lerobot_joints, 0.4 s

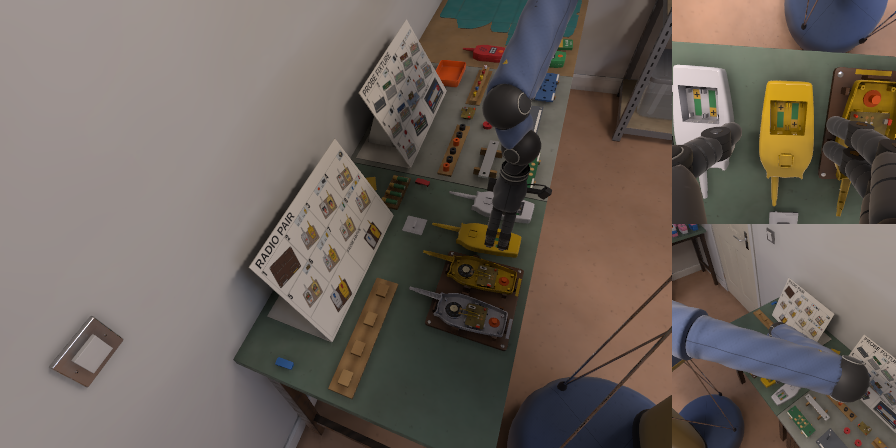R joints 74 64 -117 129 -59 -31 69, 419 -347 75, 0 1 -100, 19 98 1, 93, tips 0 -59 176, 15 57 178, -15 57 178. Torso joints 896. Base. Camera 541 371 979, 26 -57 -78, -96 -24 -15
{"j1.pos": 73.6, "j2.pos": 64.0, "j3.pos": -116.9, "j4.pos": 129.2, "j5.pos": -59.0, "j6.pos": -31.0, "j7.pos": 68.8, "grip.pos": 61, "thumb_x.pos": 0.0, "thumb_y.pos": -58.8, "thumb_z.pos": 176.2, "index_x.pos": 15.2, "index_y.pos": 57.0, "index_z.pos": 178.2, "middle_x.pos": -15.2, "middle_y.pos": 57.2, "middle_z.pos": 177.9, "t1.pos": 895.9, "forward.pos": 0.0, "left.pos": 0.0, "turn_left.pos": 0.0}

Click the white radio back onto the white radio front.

{"j1.pos": 73.0, "j2.pos": 75.1, "j3.pos": -116.9, "j4.pos": 125.7, "j5.pos": -54.6, "j6.pos": -27.2, "j7.pos": 54.1, "grip.pos": 62, "thumb_x.pos": 0.0, "thumb_y.pos": -59.2, "thumb_z.pos": 176.2, "index_x.pos": 15.2, "index_y.pos": 57.8, "index_z.pos": 178.0, "middle_x.pos": -15.2, "middle_y.pos": 57.7, "middle_z.pos": 177.9, "t1.pos": 896.1, "forward.pos": 0.0, "left.pos": 0.0, "turn_left.pos": 0.0}
